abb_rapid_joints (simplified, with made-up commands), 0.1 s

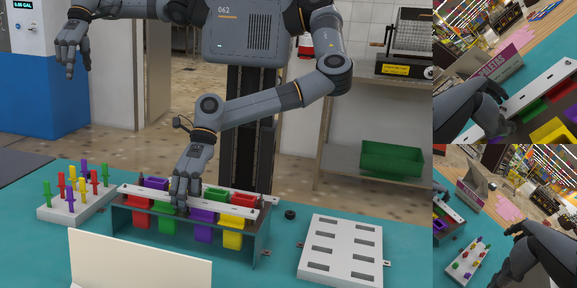R joints -33 83 35 134 70 -64 35, 463 -392 370, 0 0 -100, 100 0 0, 71, tips 17 -13 122, 29 105 124, 6 44 75, -13 40 67. L joints 58 27 -80 82 25 -60 80, 635 -23 127, 2 0 -100, -100 8 -2, 48, tips 16 -14 124, 26 -79 125, 6 -80 125, -13 -40 66. Torso joints 840. Base. Camera 1538 260 622, -91 -22 -35, -25 97 4
T_ROB_R: MoveAbsJ [-32.8,83.4,35.3,134.2,70.1,-63.8,35.4], v10, fine, tool0;
T_ROB_R: g_MoveTo 70.8;
T_ROB_R: Set_thumb [16.8,-13.0,121.8];
T_ROB_R: Set_index [29.0,104.9,123.5];
T_ROB_R: Set_middle [5.6,43.8,75.2];
T_ROB_R: Set_ring [-13.1,40.3,66.6];
T_ROB_L: MoveAbsJ [58.1,27.2,-80.3,81.7,25.3,-60.2,80.1], v10, fine, tool0;
T_ROB_L: g_MoveTo 48.5;
T_ROB_L: Set_thumb [16.4,-14.2,123.7];
T_ROB_L: Set_index [26.4,-78.8,124.9];
T_ROB_L: Set_middle [5.6,-79.6,125.2];
T_ROB_L: Set_ring [-13.1,-40.4,66.4];
Set_torso [839.8];
Set_base [0.0,0.0,0.0];

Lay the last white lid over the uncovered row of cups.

T_ROB_R: g_MoveTo 70.9;
T_ROB_R: Set_thumb [16.8,-12.7,121.9];
T_ROB_R: Set_index [29.1,105.0,123.5];
T_ROB_R: Set_middle [5.6,43.6,75.7];
T_ROB_R: Set_ring [-13.0,40.3,66.4];
T_ROB_L: MoveAbsJ [58.6,27.9,-79.5,83.3,26.0,-61.4,79.6], v80, fine, tool0;
T_ROB_L: g_MoveTo 48.7;
T_ROB_L: Set_thumb [16.5,-14.3,123.7];
T_ROB_L: Set_index [26.9,-79.4,124.9];
T_ROB_L: Set_middle [5.6,-79.7,125.1];
T_ROB_L: Set_ring [-13.3,-40.4,66.6];
